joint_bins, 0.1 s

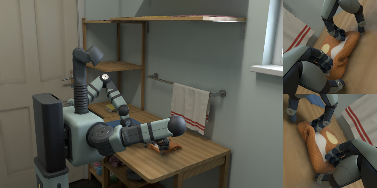R joints 114 42 53 122 21 27 -60, 502 -77 19, 21 13 -97, 78 57 25, 34, tips 13 16 104, 18 62 105, 3 63 105, -10 63 102. L joints 125 15 46 125 32 40 -16, 481 20 23, 23 -10 -97, -89 39 -25, 34, tips 12 -16 104, 18 -63 105, 3 -63 105, -10 -63 102. Torso joints 566. Base. Camera -437 -1176 726, 56 79 -25, 82 -58 1

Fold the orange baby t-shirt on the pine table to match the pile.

127 128 128 128 127 128 127 108 128 128 128 128 128 128 128 128 128 128 128 128 127 128 128 127 127 128 127 106 128 128 128 128 128 128 128 128 128 128 128 128 128 128 128 128
